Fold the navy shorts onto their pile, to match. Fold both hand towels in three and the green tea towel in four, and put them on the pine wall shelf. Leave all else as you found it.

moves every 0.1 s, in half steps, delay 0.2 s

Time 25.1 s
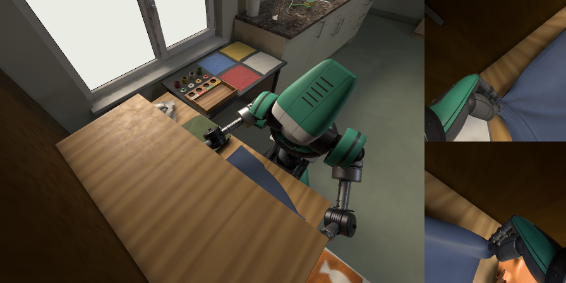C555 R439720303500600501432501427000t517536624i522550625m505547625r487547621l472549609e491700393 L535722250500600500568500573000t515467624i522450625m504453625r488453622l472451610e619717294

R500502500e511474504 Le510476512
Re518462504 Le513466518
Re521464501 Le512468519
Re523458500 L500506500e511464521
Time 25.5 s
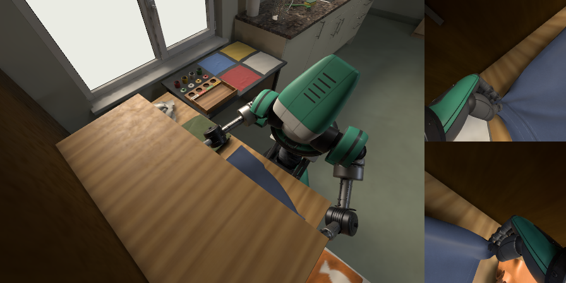C555 R439720303500600501431501427000t517536624i522550625m505547625r487547621l472549609e493696393 L534722250500600500568500573000t515467624i522450625m504453625r488453622l472451610e620713296

Re526454499 Le511460523
Re527450495 L500502500e511458523
R502500501e528450493 Le509460521
Re528450489 L502500501e508464520
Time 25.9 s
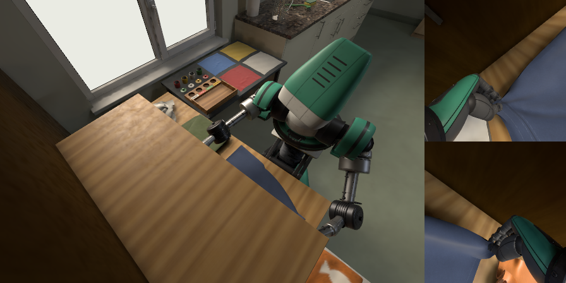C555 R439720303500600501432501427000t517536624i522550625m505547625r487547621l472549609e498686393 L534723250500600500568500573000t515467624i522450625m504453625r488453622l472451610e622705300

R500500500e526454488 L502500501e504468517
Re524458488 L500498500e503472514
R500498500e519466490 Le503480510
Re512478492 L500496500
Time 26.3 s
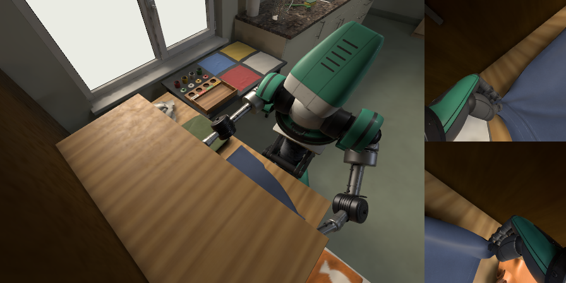C555 R439720303500600501432501427000t517536624i522550625m505547625r487547621l472549609e504676390 L535723250500600500568499573000t515467624i522450625m504453625r488453622l472451610e623698304

hold
hold
hold
hold
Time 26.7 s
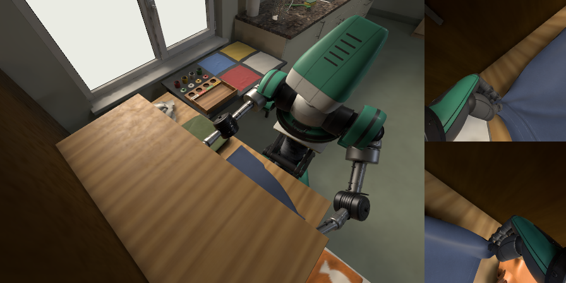C555 R439720303500600501432501427000t517536624i522550625m505547625r487547621l472549609e506673389 L534723250500600500568500573000t516467624i522450625m504453625r488453622l472451610e624697305

hold
hold
hold
R504494506 L503494503
R510492512 L508492507
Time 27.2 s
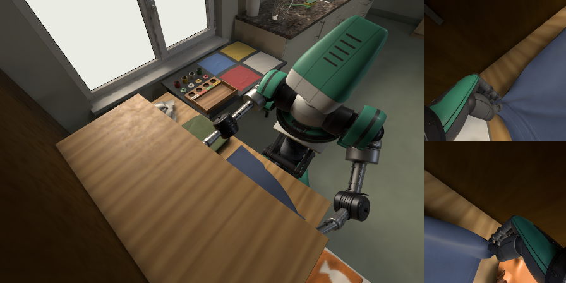C555 R439720303500600501432501427000t517536624i522550625m505547625r487547621l472549609e506673389 L534722250500600500568500573000t515467624i522450625m504453625r488453622l472451610e624697304

R518488522 L512488513
R524484526498498499500 L513484516
R530482533 L517482517
R535482537 L521480518
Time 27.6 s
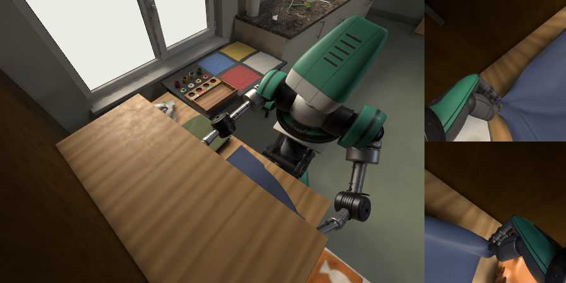C555 R442719306500600501432500427000t517536624i522550625m505547625r487547621l472549609e501681398 L536721251500600500568500573000t515467624i522450625m504453625r488453622l472451610e626698304

R537484539 L522482521
R537484539 L519482522
R537488539 L519484522
R537490539 L519486522
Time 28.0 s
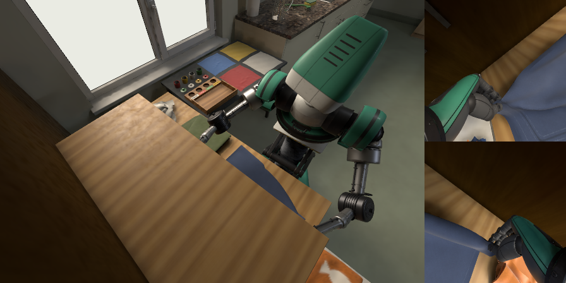C555 R448716313500600500432500427000t517536624i522550625m505547625r487547621l472549609e497687409 L540718255500600500568500573000t516467624i522450625m504453625r488453622l472451610e630699304

R537492539 L520488520
R537492539 L520488520
R537494539500498500500 L520488520
R537494539 L521490523
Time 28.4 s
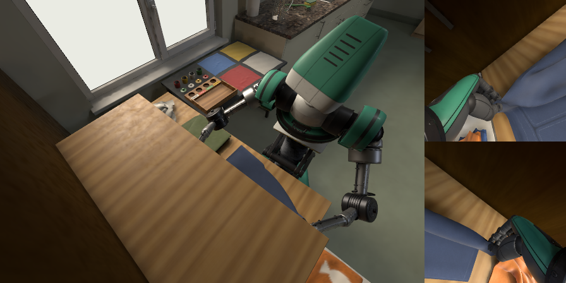C555 R456714321500600500432500427000t517536624i522550625m505547625r487547621l472549609e495691419 L544715260500600500568500573000t516467624i522450625m504453625r488453622l472451610e634700304

R537496539 L521490523
R537496539 L519490522
R533496536 L519494518
R529496530 L518494515
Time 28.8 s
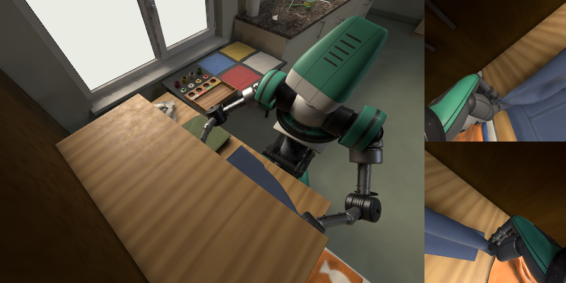C555 R463713329500600499432499426000t517536624i522550625m505547625r487547621l472549609e494694428 L548713264500600500568500573000t515467624i522450625m504453625r488453622l472451610e638702304

R523498524e497496525 L512496513
R515498516 L509498510
R507500509 L504498506
hold
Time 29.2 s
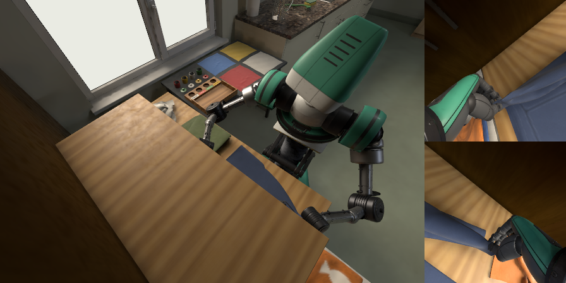C555 R468713334500600499432499426000t517536624i522550625m505547625r487547621l472549609e494694434 L551712267500600500568500573000t515467624i522450625m504453625r488453622l472451610e641702305

L500498500
hold
R502498501
hold
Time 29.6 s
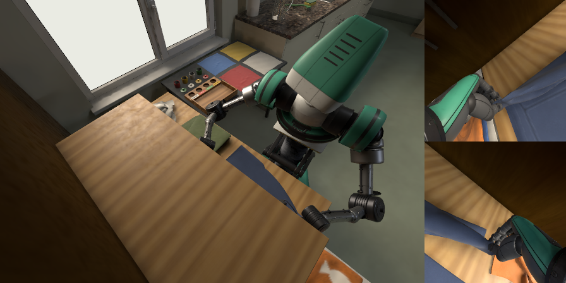C555 R469713335500600499433500426000t517536624i522550625m505547625r487547621l472549609e494694434 L551712268500600500568500573000t515467624i522450625m504453625r488453622l472451610e641702305

hold
hold
L500498500
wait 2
L502498501
R500500500 L502500501
Le506494502
R500502500e506488502 L500500500e507486505
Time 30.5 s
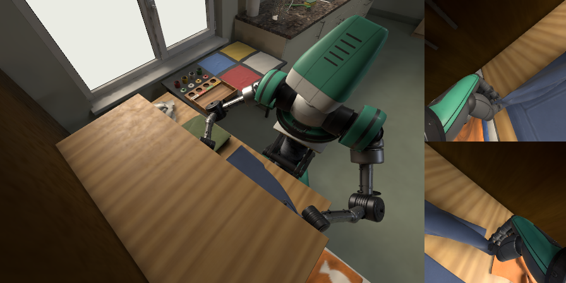C555 R469713335500600499433500426000t517536624i522550625m505546625r487547621l472549609e494694434 L551712268500600500568500573000t516467624i522450625m504453625r488453622l472451610e641702305

Re509480505 L500500500e509478510
Re511474506 Le510476514
Re514470507 Le511472517
Re517468506 Le510468519
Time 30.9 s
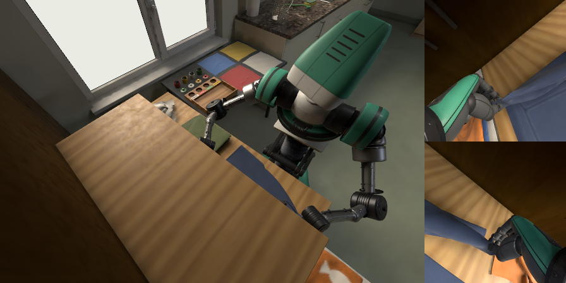C555 R469713335500600499433500426000t517536624i522550626m505546625r487547621l472549609e495691435 L551712267500600500568500573000t516467624i522450625m504453625r488453622l472451610e642698306

Re517464506 L500502500500498500500e511464521
Re517462506 Le509462521
Re518462504 Le509462521
R502500501e518464504 Le508462518
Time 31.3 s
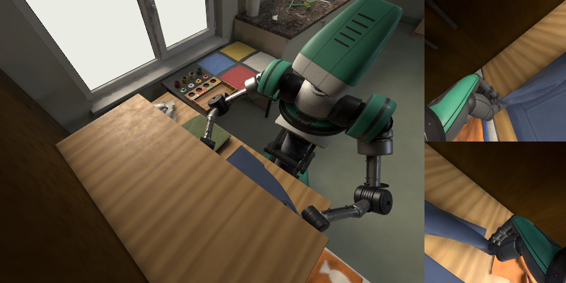C555 R469713335500600500433500426000t517536624i522550626m505546625r487547621l472549609e498684436 L551712267500600500568500574000t515467624i522450625m504453625r488453622l472451610e644691310

Re516466504 L502500501e508464518
Re515468501 L502498501e505468515
R500500500e511474500 Le504472512
Re509478499 Le503478510
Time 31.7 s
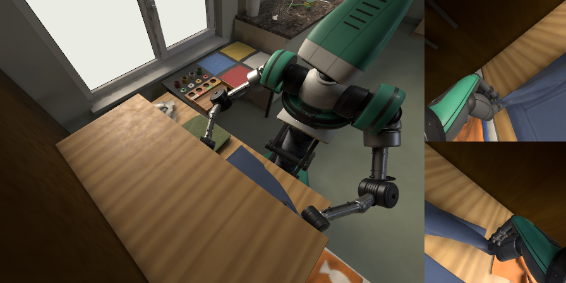C555 R469713335500600500433500426000t517536624i522550626m505546625r487547621l472549609e502677437 L551712268500600500568500574000t515467624i522450625m504453625r488453622l472451610e645684314

R500498500 L500498500
R500496500e504490500 Le500490504
hold
hold
